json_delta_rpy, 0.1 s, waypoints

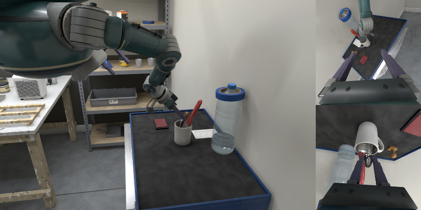R 450 -217 131, 55 -34 -76, 54 84 2, 28. L 321 31 350, 19 -71 -68, -94 8 -34, 80. Camera -323 -647 600, 73 54 -42, 59 -80 1

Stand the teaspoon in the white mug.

{"right": {"position": {"x": -1.4, "y": 1.2, "z": -5.7}, "rotation": {"roll": 0.1, "pitch": 0.2, "yaw": -0.4}, "grip": 0.00}, "left": {"position": {"x": 0.2, "y": 0.0, "z": 0.4}}}
